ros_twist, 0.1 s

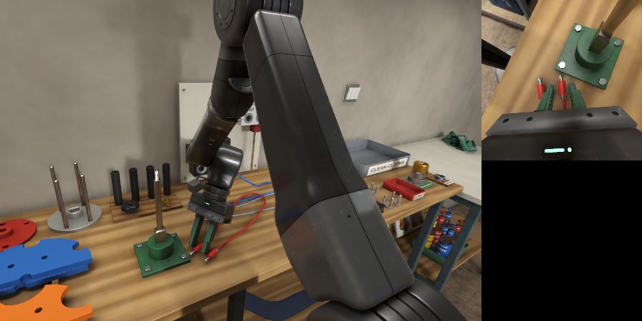R 496 49 897, -26 39 -88, 84 54 -1, 30. Camera -17 212 1360, 82 -42 -39, -43 -90 7

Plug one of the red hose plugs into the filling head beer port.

twist: {linear: {x: 0.000, y: 0.000, z: 0.000}, angular: {x: 0.00, y: 0.00, z: 0.00}}
gripper: {position: 0.000}
